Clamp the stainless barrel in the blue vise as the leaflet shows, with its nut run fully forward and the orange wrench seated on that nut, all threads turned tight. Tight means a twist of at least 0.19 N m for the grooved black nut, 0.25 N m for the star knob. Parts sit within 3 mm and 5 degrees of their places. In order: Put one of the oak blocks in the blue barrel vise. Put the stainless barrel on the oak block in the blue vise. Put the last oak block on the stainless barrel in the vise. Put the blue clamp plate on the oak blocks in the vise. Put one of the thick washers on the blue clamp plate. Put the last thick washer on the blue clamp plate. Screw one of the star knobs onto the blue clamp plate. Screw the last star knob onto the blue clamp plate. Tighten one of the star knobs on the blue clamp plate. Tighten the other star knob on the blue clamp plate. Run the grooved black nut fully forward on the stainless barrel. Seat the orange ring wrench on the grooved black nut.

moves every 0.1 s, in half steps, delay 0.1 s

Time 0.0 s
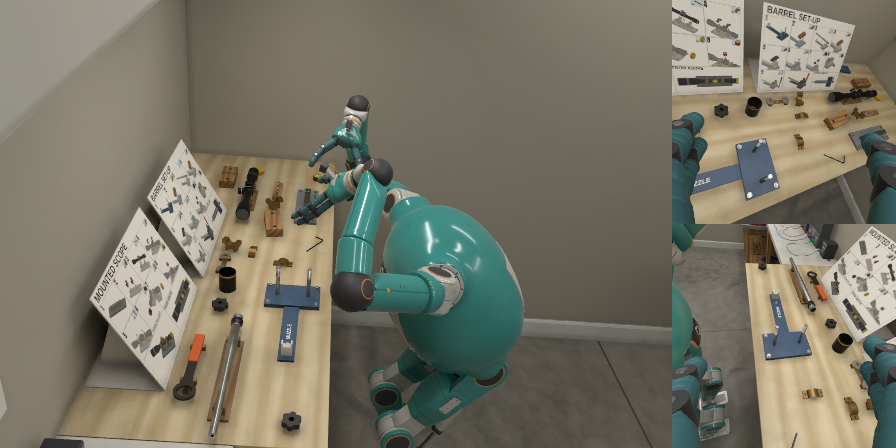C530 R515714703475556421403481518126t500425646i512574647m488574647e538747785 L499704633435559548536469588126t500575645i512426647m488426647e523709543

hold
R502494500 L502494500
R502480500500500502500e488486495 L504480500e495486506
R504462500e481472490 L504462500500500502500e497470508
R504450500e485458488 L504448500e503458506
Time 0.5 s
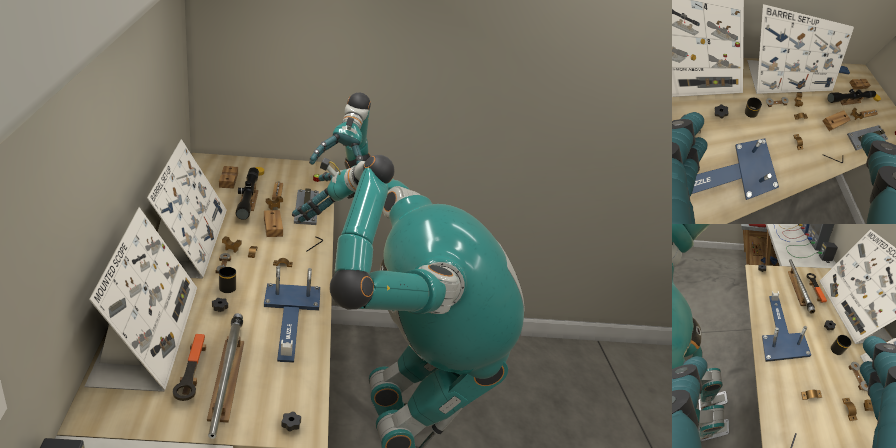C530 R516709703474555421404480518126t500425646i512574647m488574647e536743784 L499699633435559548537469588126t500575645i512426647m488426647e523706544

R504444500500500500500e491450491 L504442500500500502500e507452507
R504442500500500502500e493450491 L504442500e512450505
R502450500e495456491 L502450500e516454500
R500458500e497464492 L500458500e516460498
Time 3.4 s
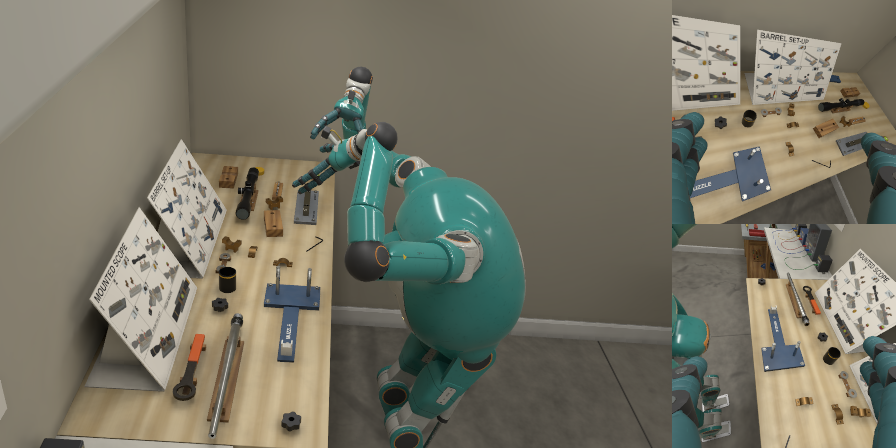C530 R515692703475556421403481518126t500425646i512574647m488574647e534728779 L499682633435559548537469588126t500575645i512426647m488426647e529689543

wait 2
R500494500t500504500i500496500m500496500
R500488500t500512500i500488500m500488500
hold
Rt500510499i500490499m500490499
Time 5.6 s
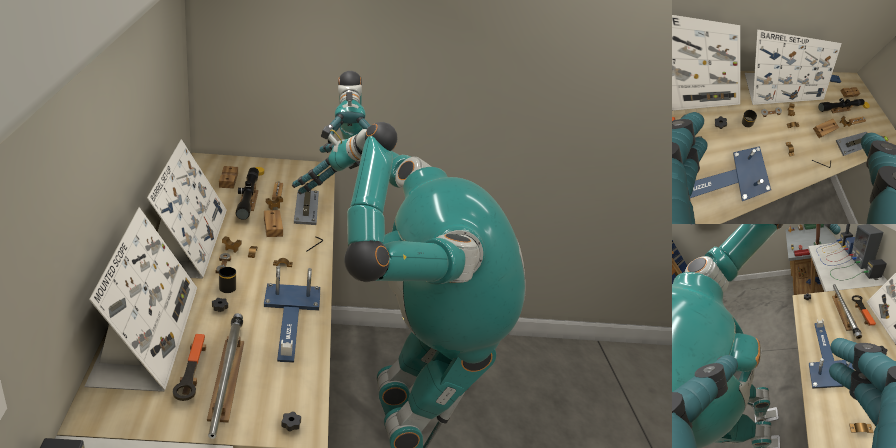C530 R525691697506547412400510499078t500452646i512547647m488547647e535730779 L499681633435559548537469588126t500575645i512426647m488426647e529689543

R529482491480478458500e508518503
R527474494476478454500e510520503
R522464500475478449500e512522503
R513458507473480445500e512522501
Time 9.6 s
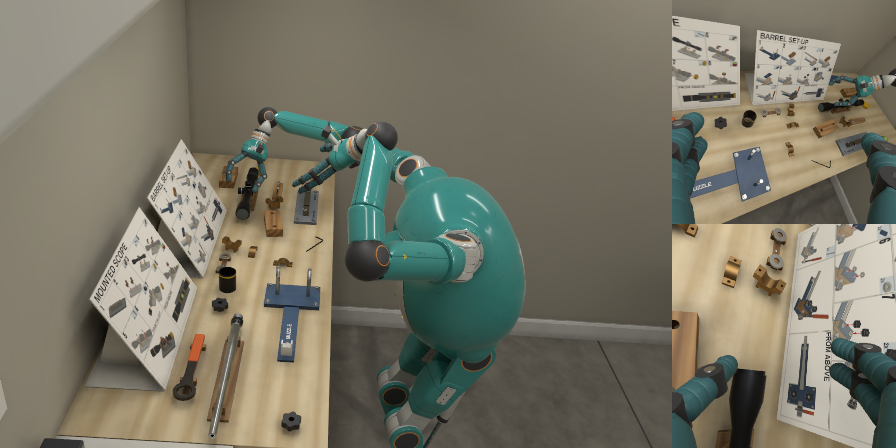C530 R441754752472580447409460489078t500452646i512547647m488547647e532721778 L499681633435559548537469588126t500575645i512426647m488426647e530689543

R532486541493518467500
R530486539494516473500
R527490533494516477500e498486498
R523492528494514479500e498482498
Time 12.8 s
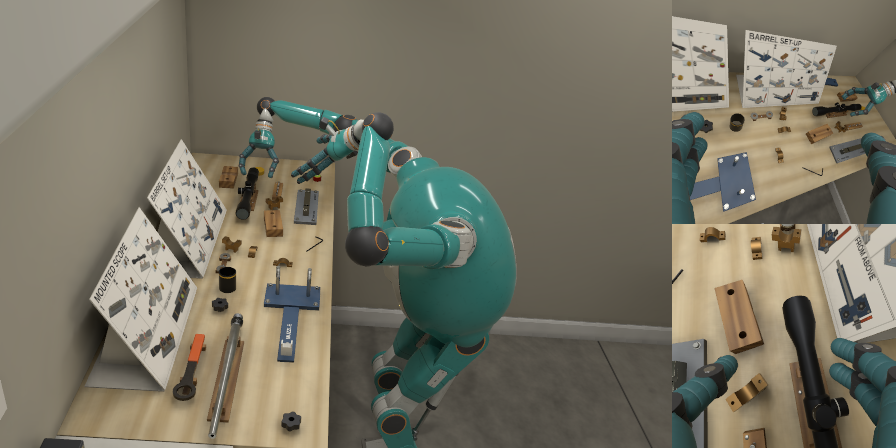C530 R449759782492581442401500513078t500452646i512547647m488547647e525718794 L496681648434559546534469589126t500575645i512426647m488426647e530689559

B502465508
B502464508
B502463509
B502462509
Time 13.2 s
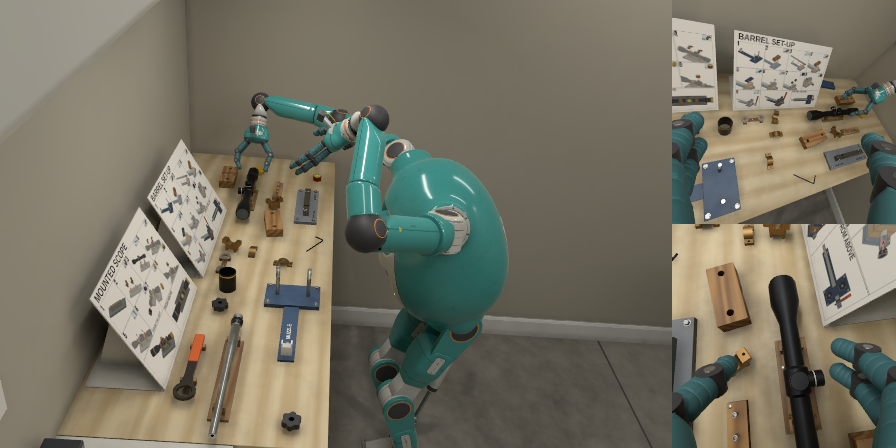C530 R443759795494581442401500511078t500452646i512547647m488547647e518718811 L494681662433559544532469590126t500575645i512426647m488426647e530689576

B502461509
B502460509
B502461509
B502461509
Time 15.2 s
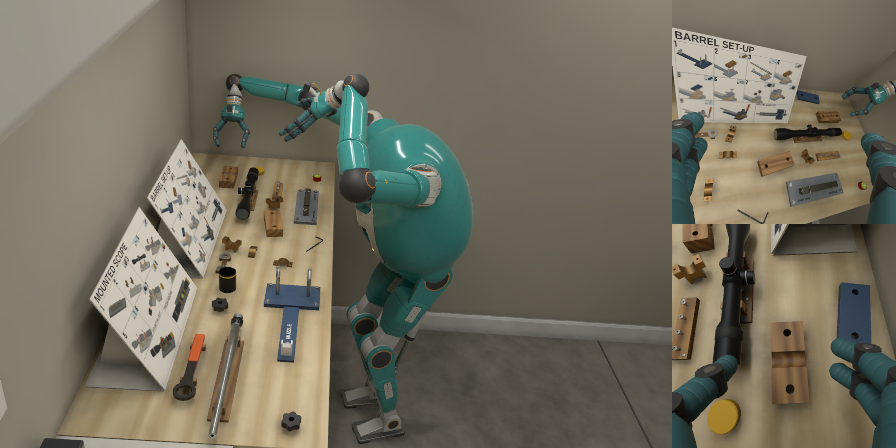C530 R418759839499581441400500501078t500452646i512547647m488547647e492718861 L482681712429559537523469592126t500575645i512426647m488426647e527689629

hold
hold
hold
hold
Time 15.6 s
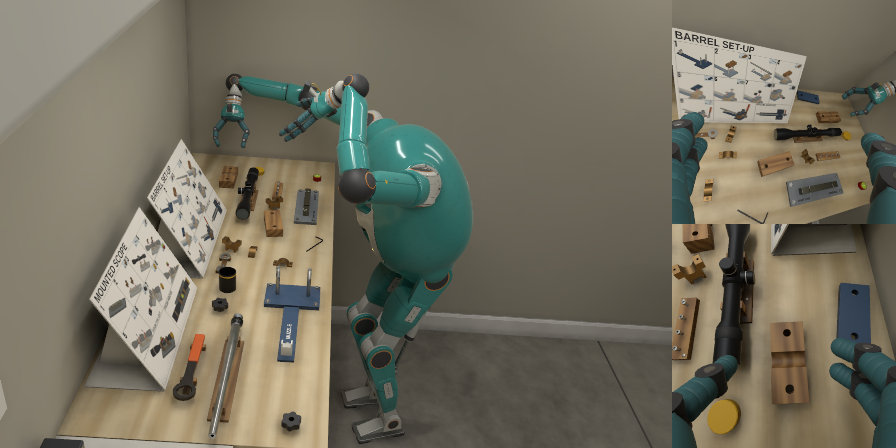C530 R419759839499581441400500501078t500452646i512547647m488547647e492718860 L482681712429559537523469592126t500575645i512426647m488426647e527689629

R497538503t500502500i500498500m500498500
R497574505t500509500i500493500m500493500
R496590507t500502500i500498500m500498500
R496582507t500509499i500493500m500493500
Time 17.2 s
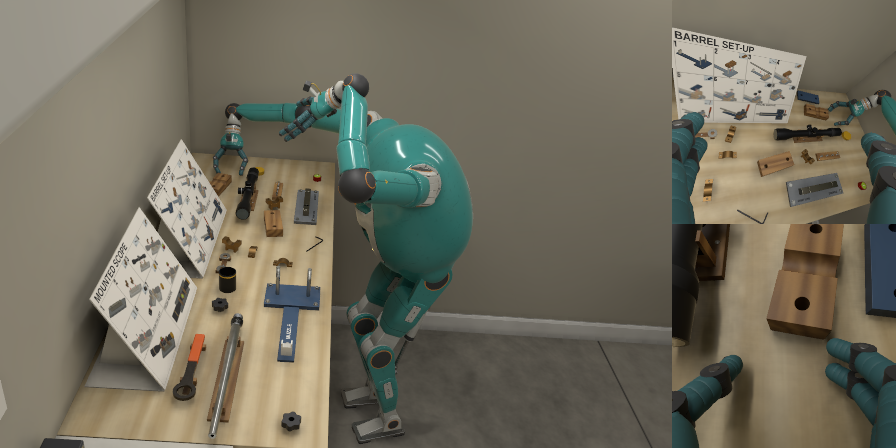C530 R417785840499581441400500502073t500455646i512545647m488545647e491730859 L482682712429559537523469592126t500575645i512426647m488426647e527689629

R482456442500524500500
R479464427498528500500
R479468429498528500500
R487480455500518500500
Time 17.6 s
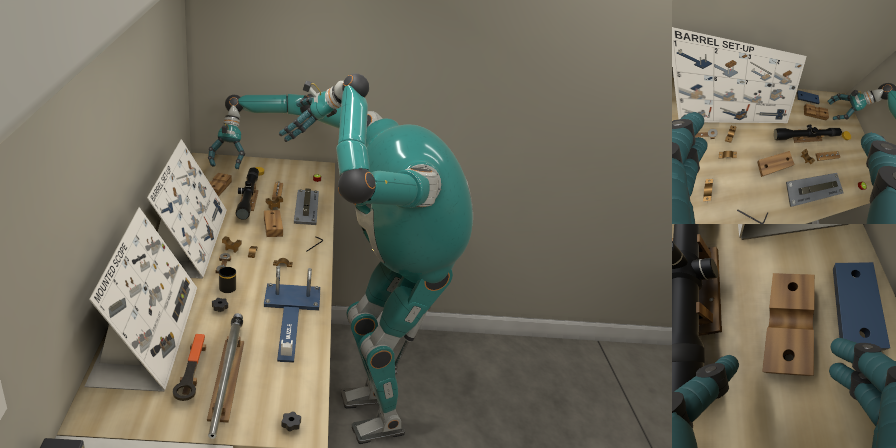C530 R414776829490581442401500516077t500453646i512547647m488547647e494725862 L482682712429559537523469592126t500575645i512426647m488426647e527690629

R496492484
hold
R500502500498500500500
R500508500t500503500i500496500m500496500
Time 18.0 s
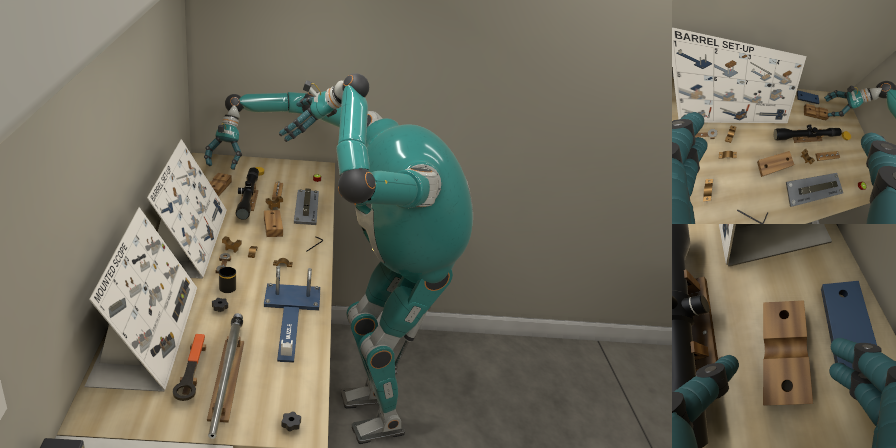C530 R412774823486581443403500524077t500453646i512547647m488547647e495724863 L482681712429559537523469592126t500575645i512426647m488426647e527690629

R500544500t500505500
R498578501t500503500i500497500m500497500
R498580501t500505500i500496500m500496500
R500556502t500500499i500499500m500499500
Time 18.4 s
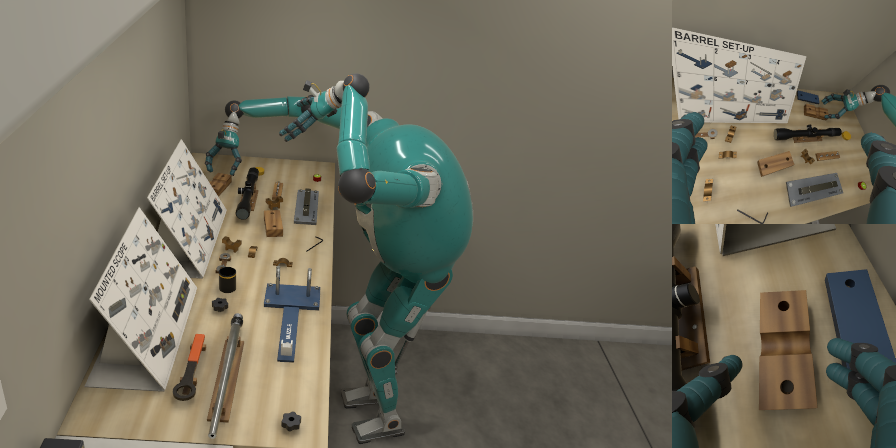C530 R412783823486581443403500524070t500456646i512544647m488544647e494728862 L482682712429559537523469592126t500575645i512426647m488426647e527690629

R502528500t500499500
Rt500498500
hold
hold
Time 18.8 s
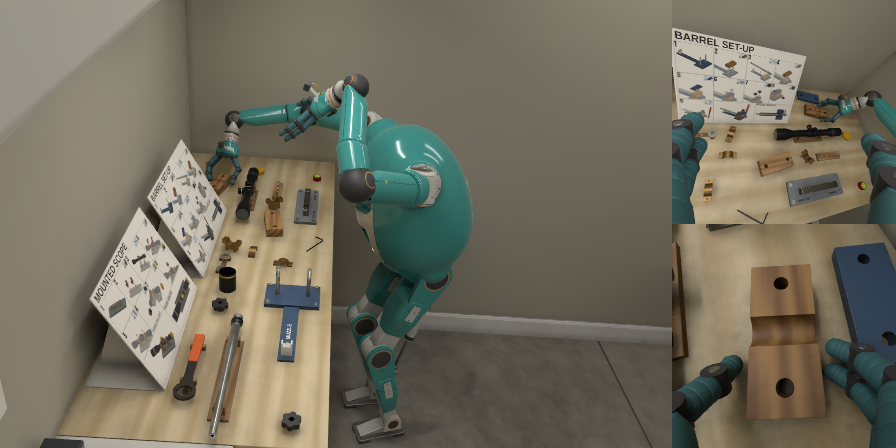C530 R412790823486581443403500524069t500456646i512542647m488542647e494732861 L482681712429559537523469592126t500575645i512426647m488426647e527690629

Rt500504500i500496500m500496500
Rt500505500i500495500m500495500
R500500500t500505500i500495500m500495500
Rt500505500i500495500m500495500
Rt500505500i500495500m500495500
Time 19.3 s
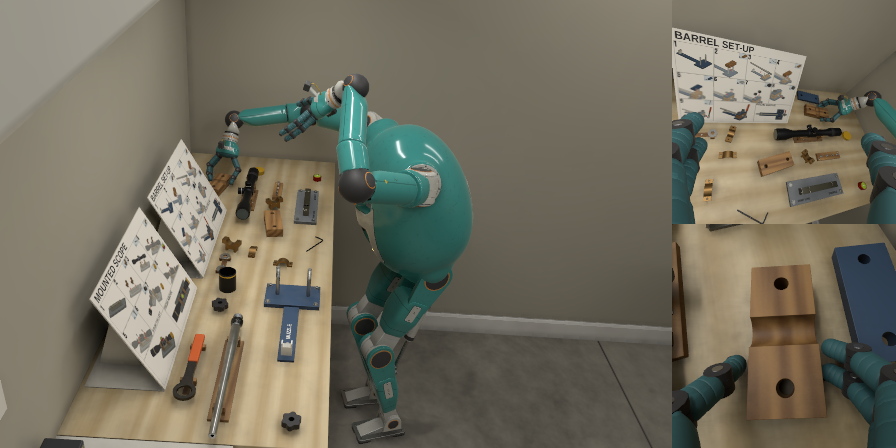C530 R412790823486581443403500524061t500460646i512538647m488538647e494732861 L482681712429559537523469592126t500575645i512426647m488426647e527690629

Rt500505500i500495500m500495500
Rt500505500i500495500m500495500
Rt500501500i500499500m500499500
Rt500510498i500493499m500493499
Rt500519495i500486497m500486497
R498498500t500526492i500481495m500481495
R498488500t500524493
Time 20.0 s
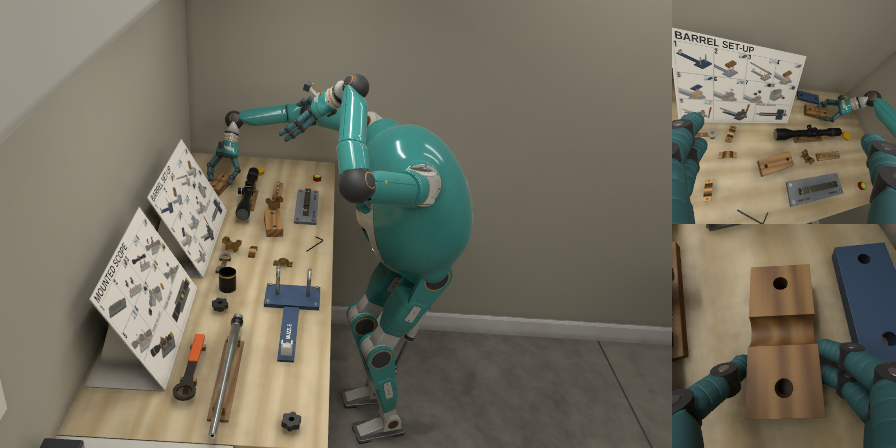C530 R412790823486581443403500524051t500466645i512534646m488534646e494732861 L482681712429559537523469592126t500575645i512426647m488426647e527690629

R500474500t500525493i500480496m500480496
R500460500
R501456502e503474505
R500470502e501480502
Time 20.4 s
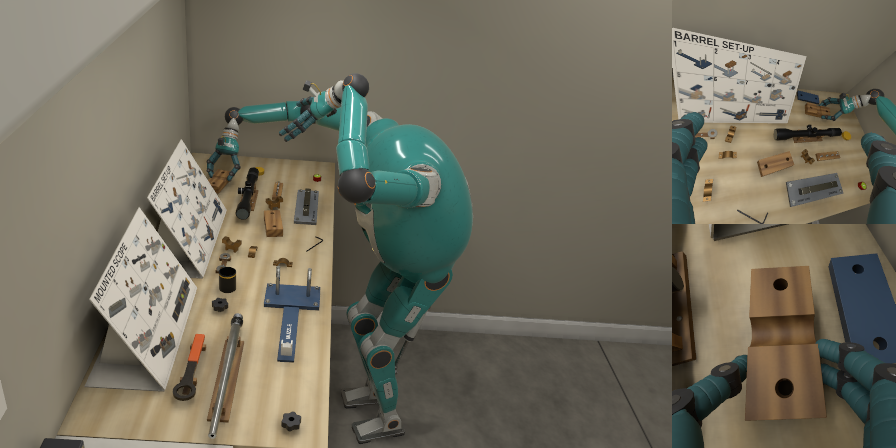C530 R412785823486581443403500524050t500466645i512533647m488533646e494730862 L482681712429559537523469592126t500575645i512426647m488426647e527690629

R500488500
R500502500498500500500
R500498500
hold
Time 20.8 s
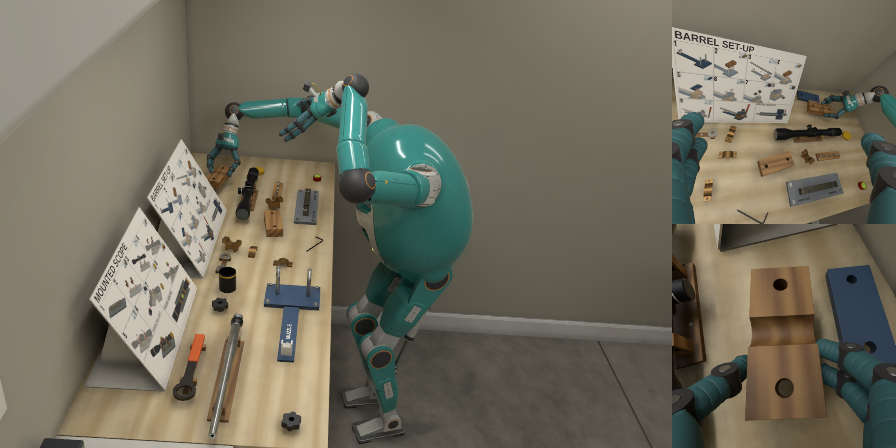C530 R412782823486581442403500524050t500466645i512533647m488533647e494728862 L482682712429559537523469592126t500575645i512426647m488426647e527689629

R501492496500502500500
R508462475502512499500
R516430453502522499500
R523420434502526499500
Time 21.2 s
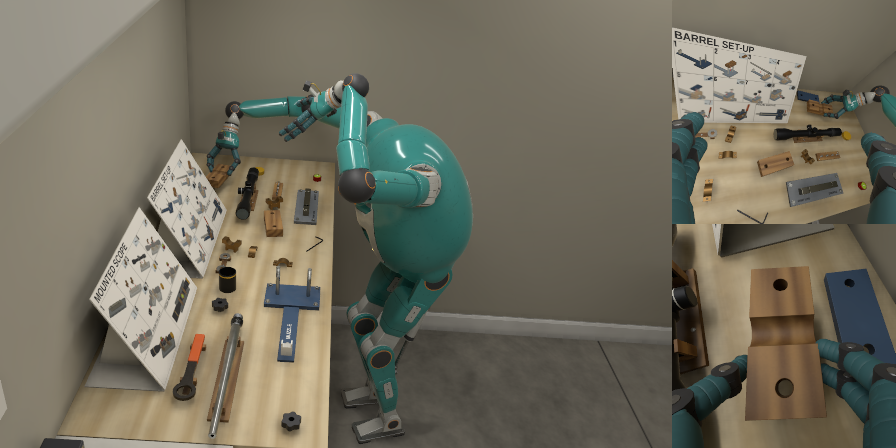C530 R413776820483581444405501530050t500466645i512533647m488533647e498722865 L482682712429559537523469592126t500575645i512426647m488426647e527689629

R528430424502526499500
R528440416502528499500
R529450410500528500500
R531460405500528500500
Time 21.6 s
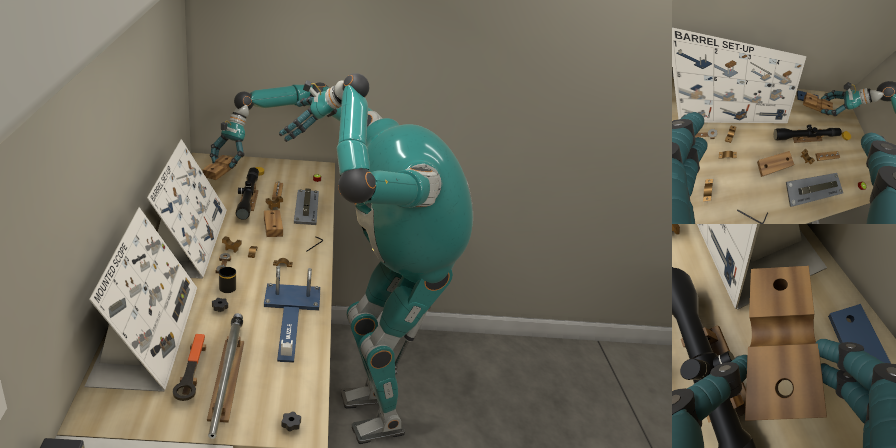C530 R418762803472582451413500549050t500466645i512533647m488533647e500714867 L482681712429559537523469592126t500575645i512426647m488426647e527689629

R533470403500530500500
R533478401498530500500e474490479
R532486399496530501500
R532496397496532501500
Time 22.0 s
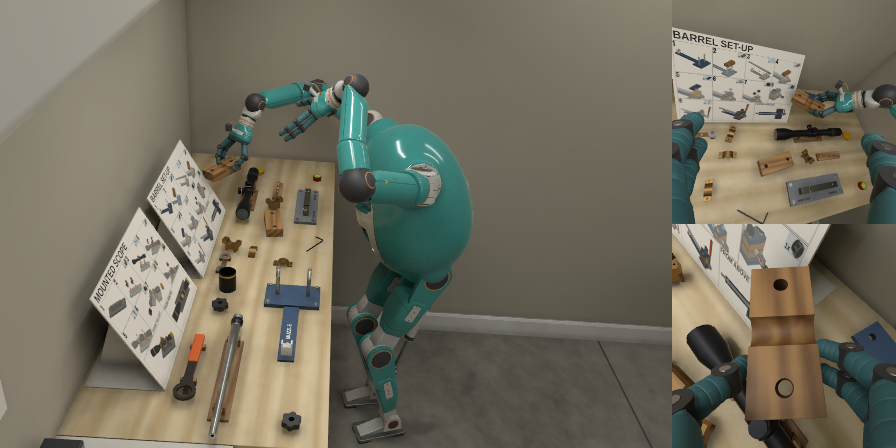C530 R425756782462582458425499566050t500466645i512533647m488533647e495712862 L482681712429559537523469592126t500575645i512426647m488426647e527689629

R534506399496534501500
R532512401495536503500
R530518407495538505500
R519512443495526503500
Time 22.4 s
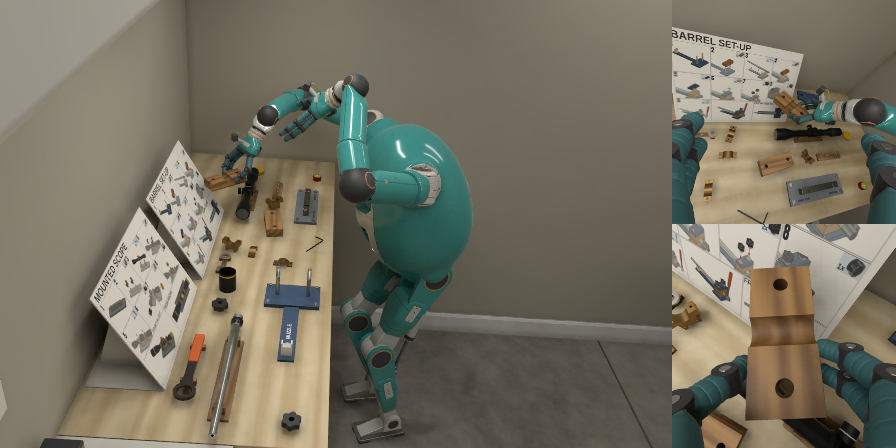C530 R432758760451580467444500583050t500466645i512533647m488533647e481719848 L482682712429559537523469592126t500575645i512426647m488426647e527689629

R505504481
hold
R499500504500500500500
hold
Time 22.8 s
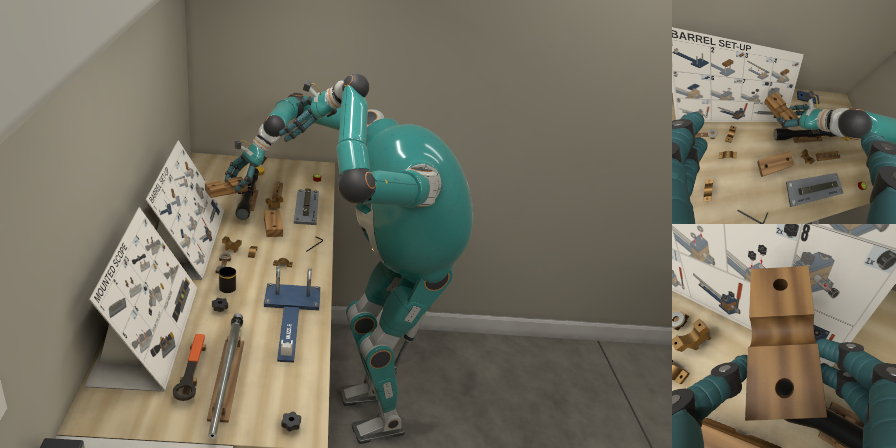C530 R433759755447579470451501587050t500466645i512533647m488533647e480720846 L482681712429559537523469592126t500575645i512426647m488426647e527689629

hold
B500502499
B499506498
B499509496
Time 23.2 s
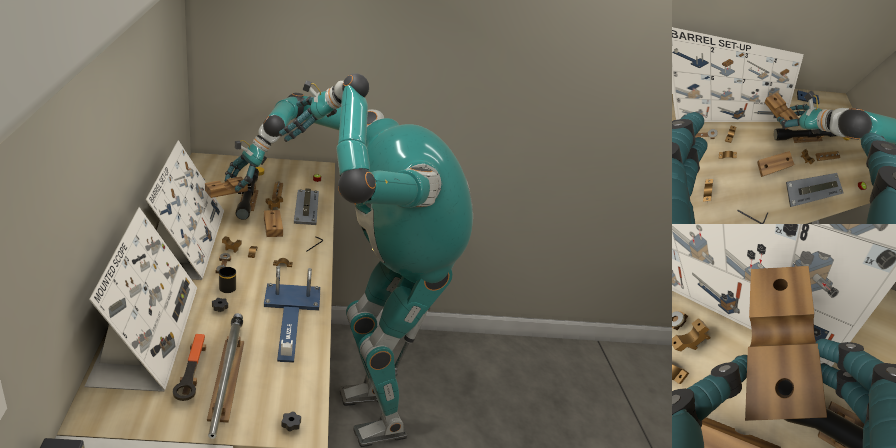C530 R433759755447579470451501587050t500466645i512533647m488533647e480720845 L482681712429559537523469592126t500575645i512426647m488426647e527689628

B498513494
B498517493
B498520492
B497523490
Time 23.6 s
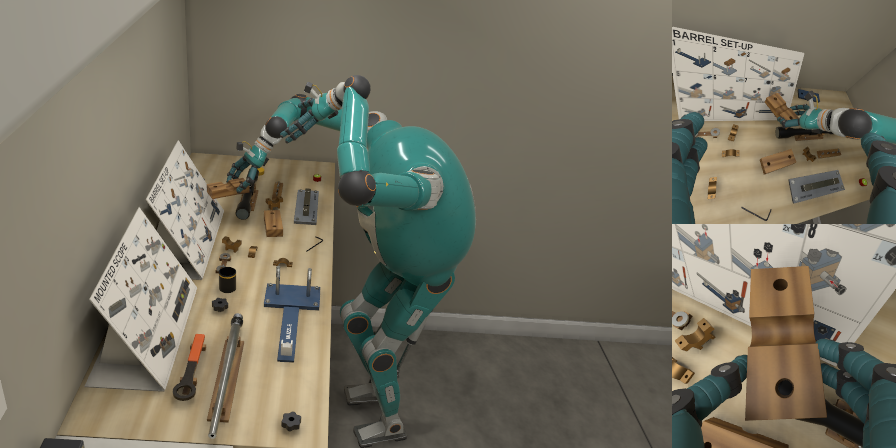C530 R435759752447579471453501588050t500466645i512533647m488533647e485720841 L484681708429559539524469592126t500575645i512426647m488426647e527689622

R500500498 B497526488
B496529487
B496532486
B496534486
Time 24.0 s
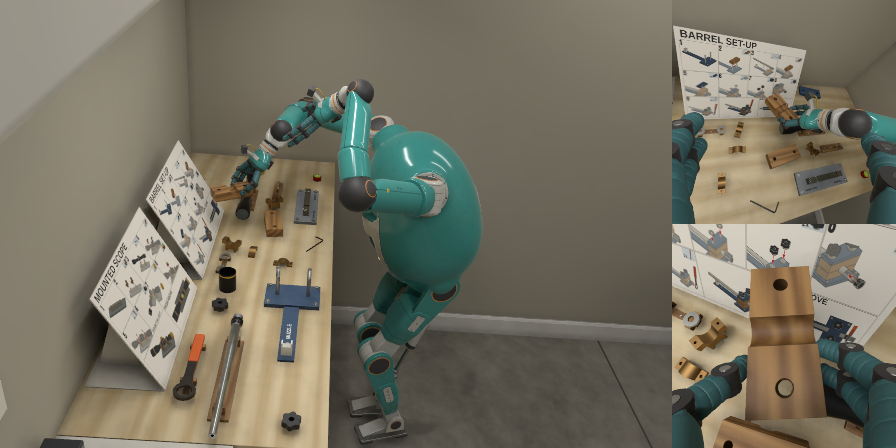C530 R439759747446579472456501590050t500466645i512533647m488533647e491720835 L486681701431559541527469591126t500575645i512426647m488426647e527689615

B496535485
B496536484
B496538483
B496539483
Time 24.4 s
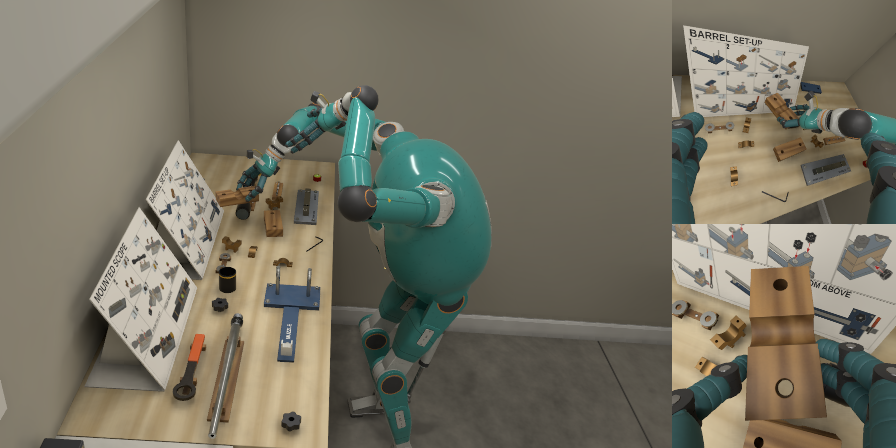C530 R445759738444579475460501592050t500466645i512533647m488533647e503720821 L490681690433559544532469590126t500575645i512426647m488426647e526689600

B495539483
B495539483
B495538484
B496537484
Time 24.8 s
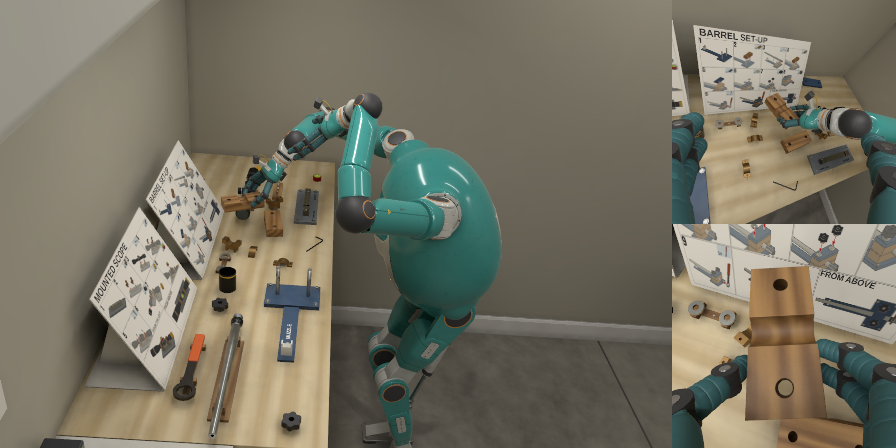C530 R450759729443579478465501594050t500466645i512533647m488533647e510720812 L493681679435559547536469588126t500575645i512426647m488426647e525689590

B496536484
B496535485
B496533486
B496530487
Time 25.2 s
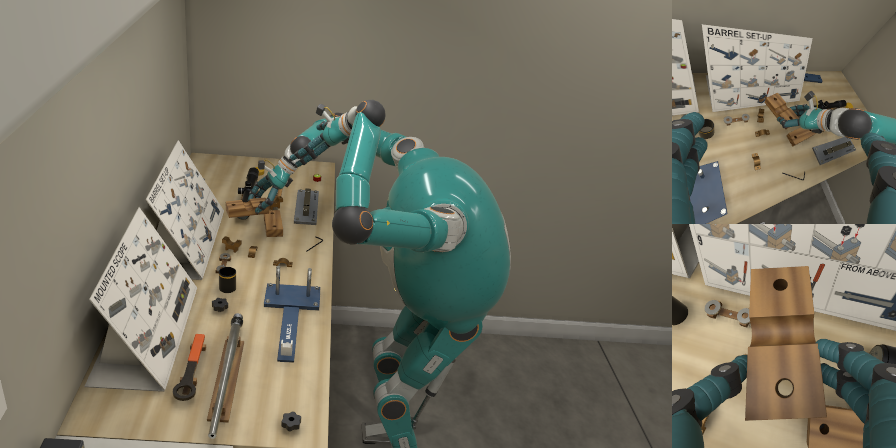C530 R456759719442579481470501595050t500466645i512533647m488533647e521720797 L496682667438559551541469586126t500575645i512426647m488426647e522689575

B497528488
B497525489
B497522490
B498518492
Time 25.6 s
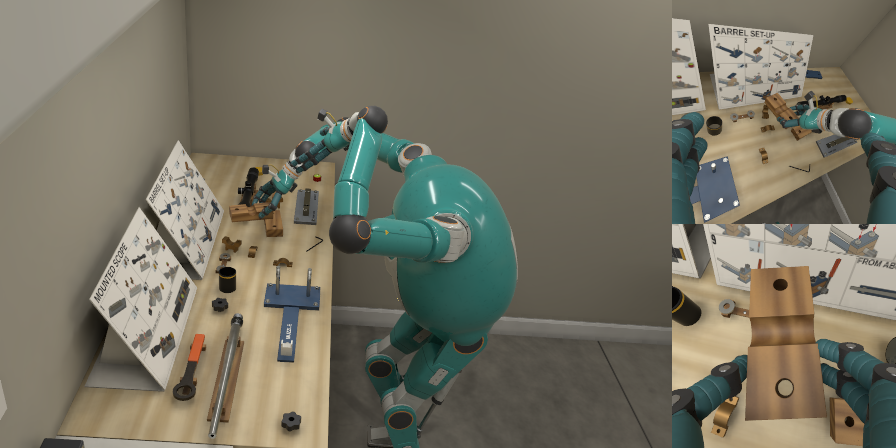C530 R459759712442579483473501596050t500466645i512533647m488533647e527720789 L497682659439559553544469584126t500575645i512426647m488426647e520689567

B498515494
B499511495
B499508496
hold
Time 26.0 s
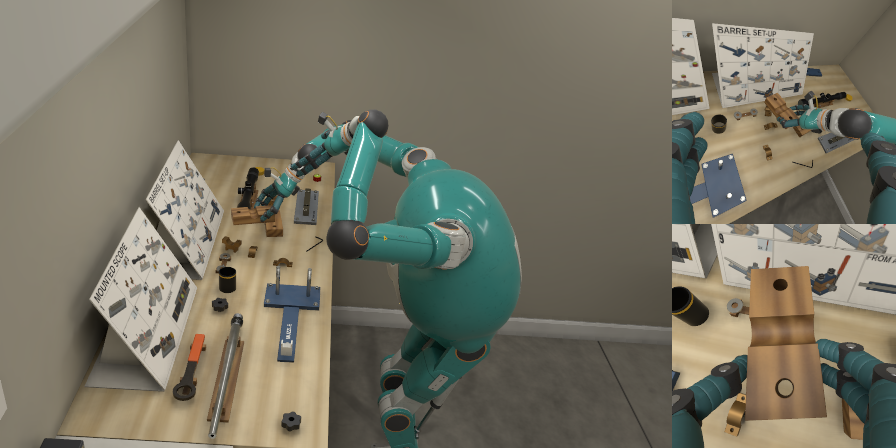C530 R461759709441579484475501597050t500466645i512533647m488533647e529720784 L498681655440559554545469584126t500575645i512426647m488426647e519689563

B499502499
B498504498
B497508496
B495512495
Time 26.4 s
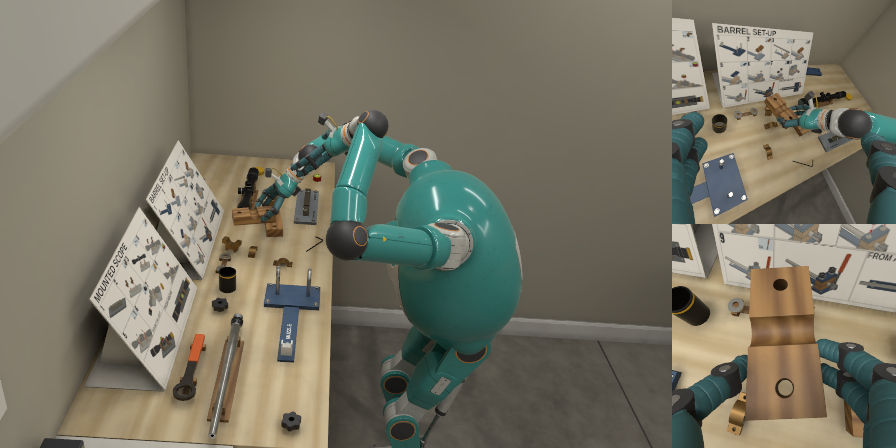C530 R461759709441579484475501597050t500466645i512533647m488533647e531720783 L498682654441559554546469583126t500575645i512426647m488426647e519689561

B493516493
B492520491
B491524489
B489527488
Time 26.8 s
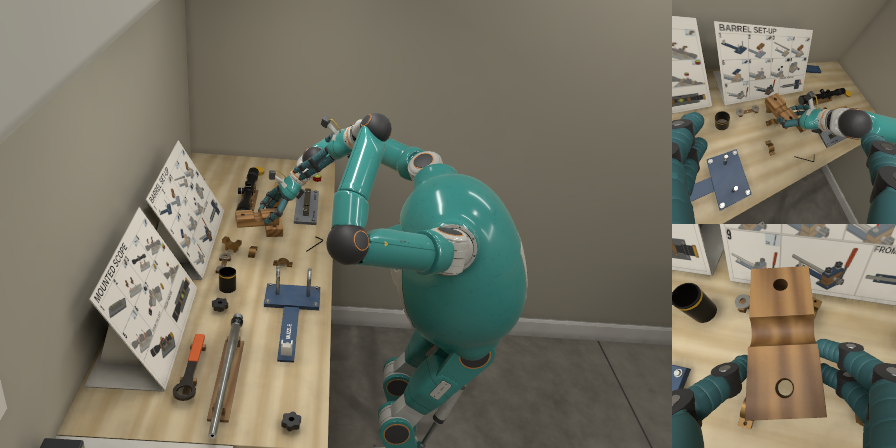C530 R466759704441579486478501597050t500466645i512533647m488533647e537720776 L501681649442559556548469582126t500575645i512426647m488426647e520689555

B487530486
B487532485
Rt500524493i500480494m500480495 B486534484
B485536484
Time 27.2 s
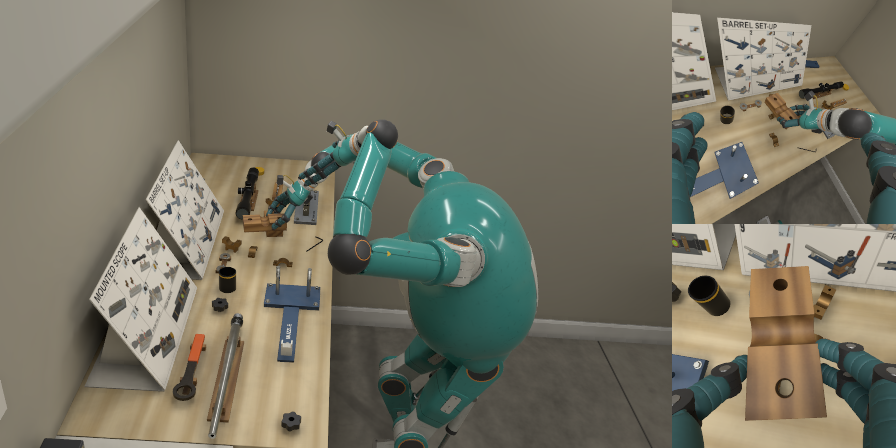C530 R473759696440579488482501598050t500466645i512533647m488533647e548720765 L506681639444559558551469580126t500575645i512426647m488426647e521689545

B485537483
B485538483
B485538482
B484538482
